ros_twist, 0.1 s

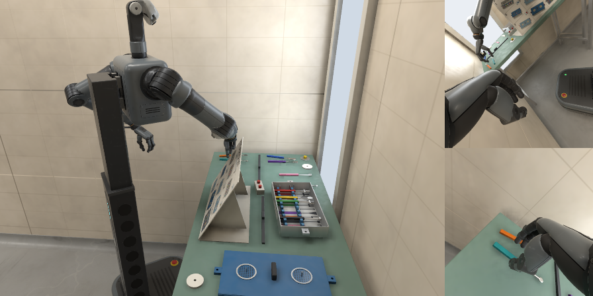R 528 133 46, 0 1 -100, 55 84 0, 35, tips 17 21 124, 26 73 125, 6 73 125, -13 41 67. L 113 378 65, 0 0 -100, -71 71 0, 19, tips 17 -29 123, 25 -65 124, 6 -64 124, -13 -40 67. Base. Camera -252 -1322 810, 42 81 -40, 89 -46 -1

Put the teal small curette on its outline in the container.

right_twist: {linear: {x: 0.001, y: 0.009, z: -0.015}, angular: {x: 0.00, y: 0.00, z: 0.00}}
right_gripper: {position: 0.035}
right_thumb: {thumb_x: 0.000, thumb_y: 0.000, thumb_z: 0.000}
right_index: {index_x: 0.000, index_y: 0.000, index_z: 0.000}
right_middle: {middle_x: 0.000, middle_y: 0.000, middle_z: 0.000}
right_ring: {ring_x: 0.000, ring_y: 0.000, ring_z: 0.000}
left_twist: {linear: {x: 0.000, y: 0.000, z: 0.000}, angular: {x: 0.00, y: 0.00, z: 0.00}}
left_gripper: {position: 0.019}
left_thumb: {thumb_x: 0.000, thumb_y: 0.000, thumb_z: 0.000}
left_index: {index_x: 0.000, index_y: 0.000, index_z: 0.000}
left_middle: {middle_x: 0.000, middle_y: 0.000, middle_z: 0.000}
left_ring: {ring_x: 0.000, ring_y: 0.000, ring_z: 0.000}
cmd_vel: {linear: {x: 0.000, y: 0.000}, angular: {z: 0.00}}
